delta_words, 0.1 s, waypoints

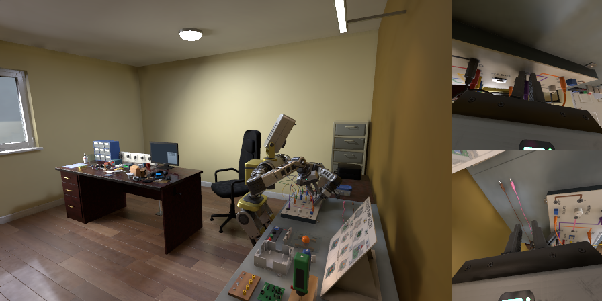R 500 460 1239, 52 85 6, -75 42 50, 22. L 584 624 1457, -62 79 2, -23 -15 -96, 11. Base. Camera 671, 0 17 99, 100 2 0

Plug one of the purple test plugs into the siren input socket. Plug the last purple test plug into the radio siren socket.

R right 1 tipaway 0 L right 1 down 6 tipaway 0 close 11 B500500500
